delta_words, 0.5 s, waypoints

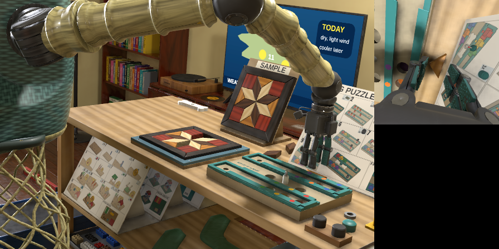R 419 522 1494, 0 100 0, 78 1 62, 49. Base. Camera 1486, 2 28 96, 100 -7 0

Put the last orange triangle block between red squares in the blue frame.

R down 6 tipaway 0 close 7 B500500500
